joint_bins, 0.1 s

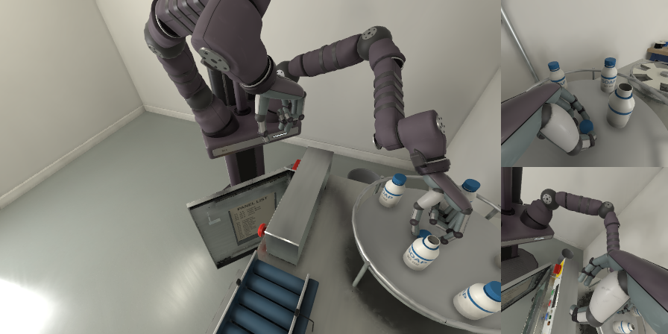R joints -9 34 23 56 7 98 -83, 571 -61 1270, 0 0 -100, -42 91 0, 44, tips 15 12 140, 24 71 141, 6 71 141, -9 32 70, -22 31 63. L joints 30 49 42 88 -99 31 102, 819 211 1049, 25 -44 -86, -86 -50 0, 8, tips 15 -25 139, 16 -60 139, 7 -35 76, -9 -32 67, -23 -32 60. Torso joints 588. Camera 968 -219 1574, -70 16 -69, 31 95 -10

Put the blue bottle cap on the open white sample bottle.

128 128 128 128 128 128 128 99 128 128 128 128 128 128 128 128 128 128 128 128 128 128 128 126 125 130 128 128 136 135 0 128 131 129 128 126 129 128 128 127 128 128 127 128 128 127 128
